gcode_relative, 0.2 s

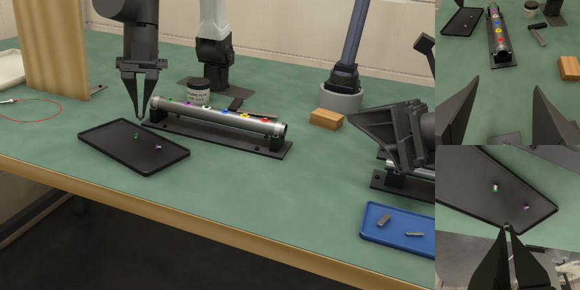R 413 -266 871, 31 17 -93, -58 81 -5, 8. L 285 92 909, -8 -89 -45, -96 18 -19, 75. Camera 977 175 1189, -79 -40 -47, -47 88 4

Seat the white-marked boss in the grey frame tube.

T1 G91 G1 X-36.4 Y24.8 Z16.6 A1.2 B-2.0 C3.5 S4.2
